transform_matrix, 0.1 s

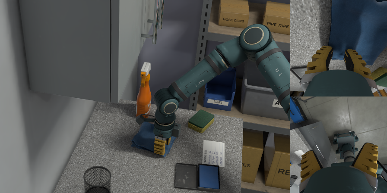R 459 75 248, 0 0 -100, 0 -100 0, 87. L 215 630 21, 2 -1 -100, 100 -5 2, 29. Camera -905 384 1058, 78 22 -59, 31 -95 5
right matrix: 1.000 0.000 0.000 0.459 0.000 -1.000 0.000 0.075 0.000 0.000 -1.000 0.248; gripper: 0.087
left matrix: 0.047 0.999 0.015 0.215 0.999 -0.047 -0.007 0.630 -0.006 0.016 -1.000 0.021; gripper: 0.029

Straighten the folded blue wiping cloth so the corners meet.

left matrix: 0.048 0.999 0.016 0.215 0.999 -0.048 -0.005 0.630 -0.004 0.016 -1.000 0.014; gripper: 0.027
